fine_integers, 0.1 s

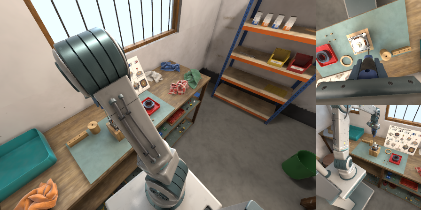R 538 30 295, -1 0 -100, 9 100 0, 31. Base. Camera -15 100 781, 53 -43 -73, -63 -77 0
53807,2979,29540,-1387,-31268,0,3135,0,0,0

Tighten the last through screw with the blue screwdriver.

53742,3053,29331,-8635,-30034,67,2135,7,-2,-1
